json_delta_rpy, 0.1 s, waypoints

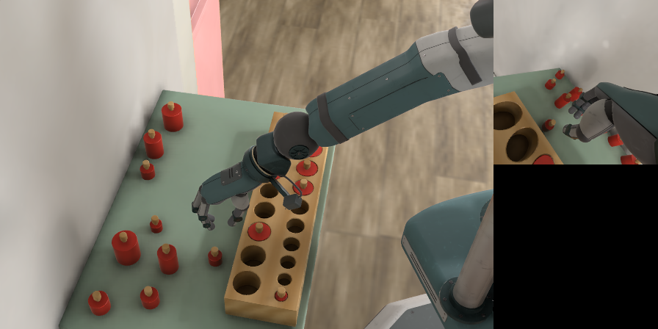R 179 543 115, 4 7 -100, 22 97 8, 22, tips 15 28 125, 24 65 125, 7 65 126. Base. Camera -516 673 1062, 64 -17 -75, -27 -96 -2

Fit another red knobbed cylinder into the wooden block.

{"arm": {"position": {"x": 3.5, "y": 87.3, "z": -15.0}, "rotation": {"roll": 0.1, "pitch": -0.6, "yaw": -0.8}, "thumb": {"thumb_x": 0.0, "thumb_y": 0.1, "thumb_z": 0.0}, "index": {"index_x": 0.1, "index_y": 0.5, "index_z": 0.1}, "middle": {"middle_x": 0.0, "middle_y": 0.5, "middle_z": 0.0}}, "base": {"forward": -0.5, "left": 0.0, "turn_left": 0.0}}
